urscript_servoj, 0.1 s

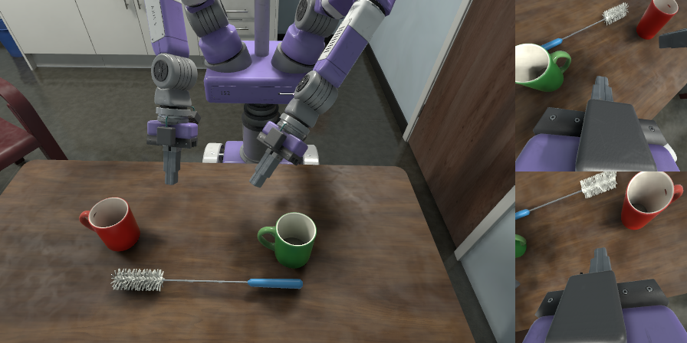R joints -12 37 -14 101 -64 16 63, 605 -187 855, 57 -7 -82, -13 -99 0, 0. L joints 9 46 22 98 -1 3 -49, 607 2 856, 54 -54 -65, -70 -71 0, 0. Torso joints 112. Camera 1063 15 1369, -68 -2 -73, -3 100 0
servoj([-0.2180, 0.6478, -0.2382, 1.7602, -1.1161, 0.2835, 1.1069]) # right
rq_move(255) # right
servoj([0.1618, 0.8090, 0.3826, 1.7172, -0.0195, 0.0456, -0.8507]) # left
rq_move(255) # left
set_torso([0.112])

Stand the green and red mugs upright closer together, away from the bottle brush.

servoj([-0.1887, 0.6055, -0.2066, 1.7814, -1.1010, 0.2877, 1.0502]) # right
rq_move(146) # right
servoj([0.1780, 0.7851, 0.3936, 1.7343, -0.0206, 0.0545, -0.8518]) # left
rq_move(146) # left
